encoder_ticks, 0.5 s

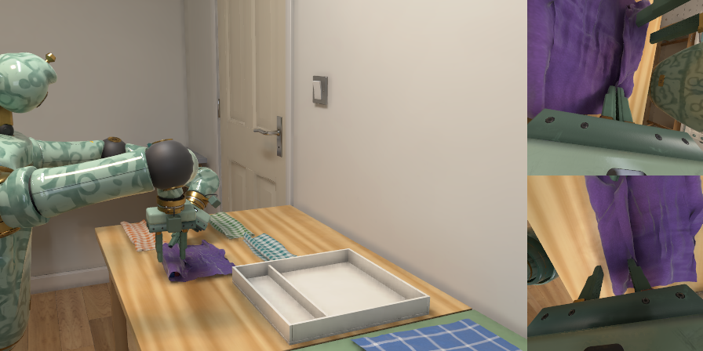R joints 121 21 -108 105 -103 82 -30, 489 -35 45, -1 9 -100, 100 -5 -2, 44. L joints 104 26 -104 67 -73 105 -81, 530 96 26, -57 -46 -68, -77 2 63, 2. Torso joints 168. Base. Camera 189 -1307 521, 39 90 -21, 92 -40 -1
3425,2281,818,3247,881,2978,1710,44,3236,2342,861,2810,1218,3241,1122,2,168,0,0,2048

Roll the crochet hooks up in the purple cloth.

3411,2273,806,3244,864,2967,1722,44,3236,2342,860,2810,1218,3242,1122,4,168,0,0,2048
